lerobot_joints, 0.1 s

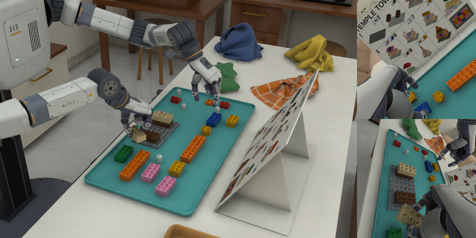R joints 76 39 -80 102 78 -57 3, 545 -52 77, 0 -1 -100, 50 86 0, 15, tips 15 25 124, 15 65 125, 7 45 63, -10 41 56, -22 41 52. L joints 67 27 -53 81 44 -80 33, 695 140 118, 0 0 -100, -99 14 0, 30, tips 15 -16 124, 16 -78 126, 7 -44 74, -10 -40 66, -22 -39 60. Torso joints 600. Camera 1073 -1005 800, -32 78 -53, 92 39 2
{"right_j1.pos": 76.1, "right_j2.pos": 38.8, "right_j3.pos": -80.1, "right_j4.pos": 102.5, "right_j5.pos": 77.5, "right_j6.pos": -56.8, "right_j7.pos": 3.2, "right_grip.pos": 16, "right_thumb_x.pos": 15.1, "right_thumb_y.pos": 24.7, "right_thumb_z.pos": 124.3, "right_index_x.pos": 14.8, "right_index_y.pos": 65.2, "right_index_z.pos": 125.4, "right_middle_x.pos": 6.7, "right_middle_y.pos": 44.7, "right_middle_z.pos": 63.2, "right_ring_x.pos": -10.2, "right_ring_y.pos": 41.5, "right_ring_z.pos": 56.5, "right_little_x.pos": -21.7, "right_little_y.pos": 40.9, "right_little_z.pos": 51.6, "left_j1.pos": 66.8, "left_j2.pos": 26.6, "left_j3.pos": -53.0, "left_j4.pos": 81.1, "left_j5.pos": 43.7, "left_j6.pos": -79.6, "left_j7.pos": 32.7, "left_grip.pos": 31, "left_thumb_x.pos": 15.4, "left_thumb_y.pos": -15.5, "left_thumb_z.pos": 124.2, "left_index_x.pos": 15.5, "left_index_y.pos": -77.9, "left_index_z.pos": 125.7, "left_middle_x.pos": 6.6, "left_middle_y.pos": -43.6, "left_middle_z.pos": 73.7, "left_ring_x.pos": -10.1, "left_ring_y.pos": -40.2, "left_ring_z.pos": 65.8, "left_little_x.pos": -21.7, "left_little_y.pos": -39.3, "left_little_z.pos": 59.7, "t1.pos": 599.6}

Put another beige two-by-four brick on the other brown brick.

{"right_j1.pos": 76.2, "right_j2.pos": 32.4, "right_j3.pos": -78.8, "right_j4.pos": 94.1, "right_j5.pos": 88.4, "right_j6.pos": -58.9, "right_j7.pos": -17.0, "right_grip.pos": 0, "right_thumb_x.pos": 17.9, "right_thumb_y.pos": 47.7, "right_thumb_z.pos": 117.5, "right_index_x.pos": 18.3, "right_index_y.pos": 42.3, "right_index_z.pos": 117.4, "right_middle_x.pos": 6.7, "right_middle_y.pos": 44.9, "right_middle_z.pos": 63.0, "right_ring_x.pos": -10.2, "right_ring_y.pos": 43.5, "right_ring_z.pos": 55.5, "right_little_x.pos": -21.7, "right_little_y.pos": 41.9, "right_little_z.pos": 50.6, "left_j1.pos": 67.2, "left_j2.pos": 24.7, "left_j3.pos": -53.6, "left_j4.pos": 78.9, "left_j5.pos": 40.2, "left_j6.pos": -80.8, "left_j7.pos": 37.6, "left_grip.pos": 31, "left_thumb_x.pos": 15.5, "left_thumb_y.pos": -15.9, "left_thumb_z.pos": 124.3, "left_index_x.pos": 15.5, "left_index_y.pos": -77.9, "left_index_z.pos": 125.7, "left_middle_x.pos": 6.6, "left_middle_y.pos": -43.6, "left_middle_z.pos": 73.8, "left_ring_x.pos": -10.2, "left_ring_y.pos": -40.2, "left_ring_z.pos": 65.4, "left_little_x.pos": -21.4, "left_little_y.pos": -39.3, "left_little_z.pos": 59.7, "t1.pos": 599.6}
